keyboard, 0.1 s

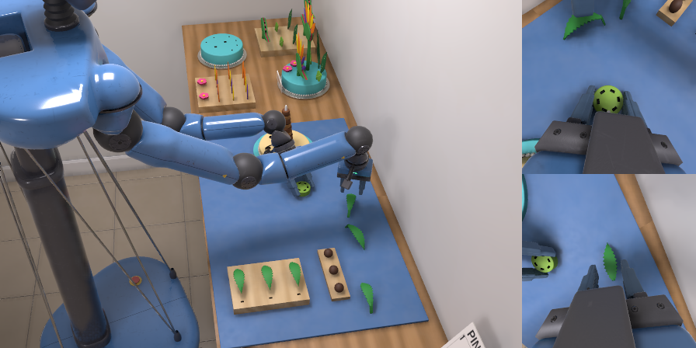R 274 1291 1332, 4 98 18, 98 0 -19, 43. L 132 1345 1386, 41 76 -50, -77 0 -64, 50. Base. Camera 2193, 0 68 73, 100 0 0

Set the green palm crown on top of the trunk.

L> x4
